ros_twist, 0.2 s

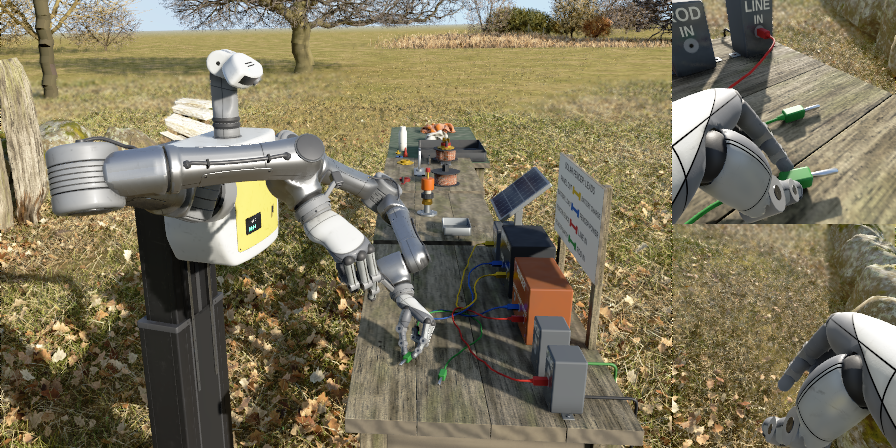R 494 -350 374, 14 21 -97, 83 -55 0, 17, tips 15 28 134, 16 74 136, 7 47 80, -11 43 71. L 477 91 23, -10 -57 -82, -99 17 0, 1, tips 17 -39 134, 17 -64 135, 7 -48 72, -11 -45 64. Base. Camera 812 -1343 812, -33 90 -29, 94 34 -2

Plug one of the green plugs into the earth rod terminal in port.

right_twist: {linear: {x: 0.002, y: 0.001, z: 0.000}, angular: {x: 0.00, y: 0.00, z: 0.00}}
right_gripper: {position: 0.016}
right_thumb: {thumb_x: 0.000, thumb_y: 0.000, thumb_z: 0.000}
right_index: {index_x: 0.000, index_y: 0.000, index_z: 0.000}
right_middle: {middle_x: 0.000, middle_y: 0.000, middle_z: 0.000}
right_ring: {ring_x: 0.000, ring_y: 0.000, ring_z: 0.000}
left_twist: {linear: {x: 0.015, y: 0.077, z: 0.102}, angular: {x: 0.00, y: 0.00, z: 0.00}}
left_gripper: {position: 0.000}
left_thumb: {thumb_x: 0.000, thumb_y: 0.000, thumb_z: 0.000}
left_index: {index_x: 0.000, index_y: 0.000, index_z: 0.000}
left_middle: {middle_x: 0.000, middle_y: -0.001, middle_z: -0.009}
left_ring: {ring_x: 0.000, ring_y: -0.002, ring_z: -0.005}
cmd_vel: {linear: {x: 0.000, y: 0.000}, angular: {z: 0.00}}
